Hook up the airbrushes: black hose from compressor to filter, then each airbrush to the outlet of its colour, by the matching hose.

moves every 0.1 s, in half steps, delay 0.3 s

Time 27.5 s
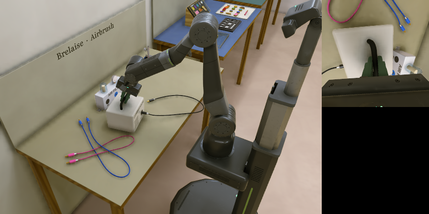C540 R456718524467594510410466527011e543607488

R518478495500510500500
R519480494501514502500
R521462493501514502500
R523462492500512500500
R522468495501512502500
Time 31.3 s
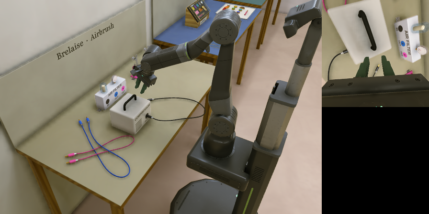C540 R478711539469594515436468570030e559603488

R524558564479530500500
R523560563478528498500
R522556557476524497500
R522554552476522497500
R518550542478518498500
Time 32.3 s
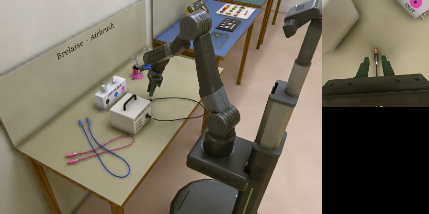C540 R488740568474596492473500596030e537615518

hold
hold
R500498500
hold
R502506499498502501500
R501518497499506503500
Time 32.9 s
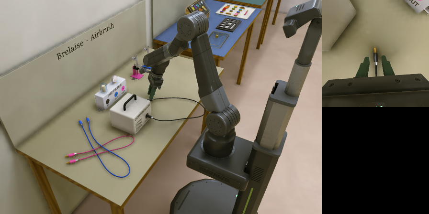C540 R488742568474596492473500596030e535616519

R501526497501506502500
R501526497
R502522499
R502516499
R502508499
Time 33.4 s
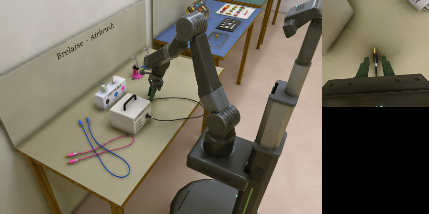C540 R488747568473596493476500597030e533618521

hold
hold
R501498497500500500470
hold
hold
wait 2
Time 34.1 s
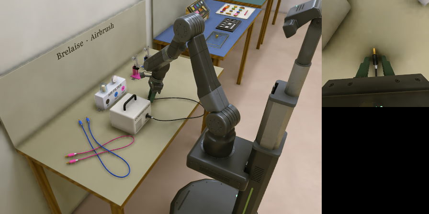C540 R488750568473596493476500597030e532619523

hold
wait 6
R499486498
R496470497500502500500
R485460494505508502500
R470458491508516502500
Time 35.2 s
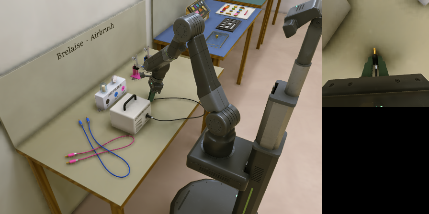C540 R488750568473596493476500597012e532619522

R450460488509524504500
R437466489510530506500
R428468485510532506500
R422468483506534506500
R417468481501536506500
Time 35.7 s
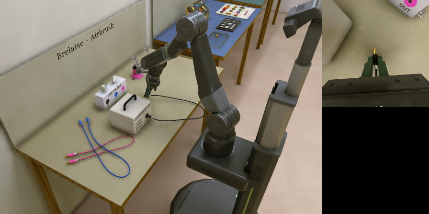C540 R480740566471596502489494599012e534615513

R416474480498536505500
R422480474495536503500
R429488466491536500500
R436504458490534499500
R445520453489532497500
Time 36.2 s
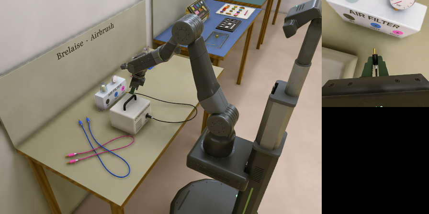C540 R458732561470594514522492597012e526616506

R451532456490524499500
R458534464494516501500
R470530471496510502500
R482520476
R494510485
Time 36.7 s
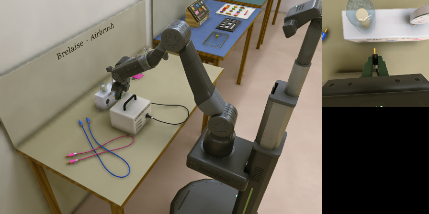C540 R442737551476596514547499588012e515622503

hold
hold
hold
hold
R500498500
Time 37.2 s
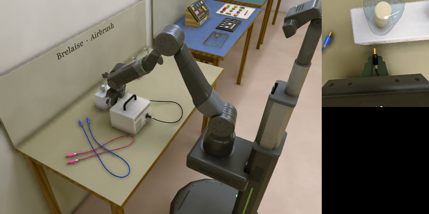C540 R439741547475596514549500587012e512623502

R497498504
R496498505499502498500
R494498506
R492498507
R492498507
R493498504502500499500
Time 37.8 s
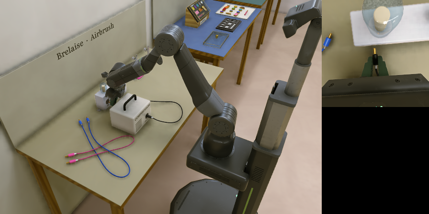C540 R437740548476596513550500587012e511624502

R493498504
R491498505
R490498507
R489498508
R488498507502500504500
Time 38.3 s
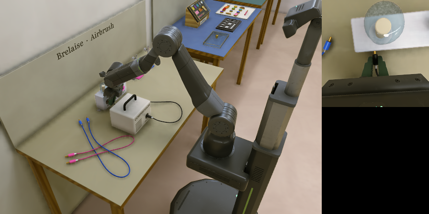C540 R435741549477596514550499587012e510626503

R488498507
R486498508
R483498511
R482498512501500506500
R483498511
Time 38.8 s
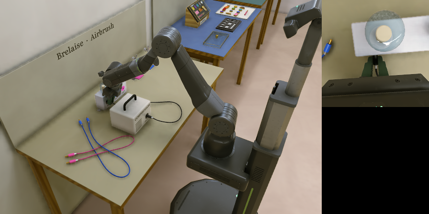C540 R434741550478596514550499587012e508627504

R479498511503500505500
R477498512
hold
hold
R482498510
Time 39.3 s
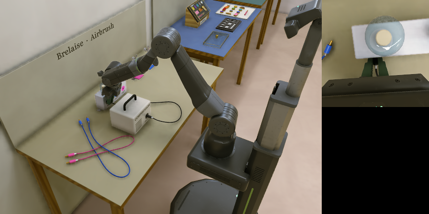C540 R433741550478597513550500587012e508628504

R489498506
R496498502503500505500
R502498499501500502500
R504496498
hold
hold
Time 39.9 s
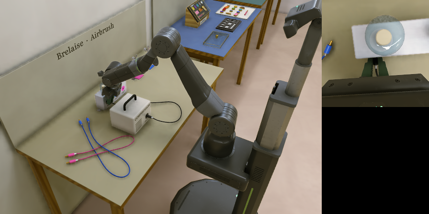C540 R433741550477596514550500587012e508627504

R502496499500500500516
hold
hold
hold
hold
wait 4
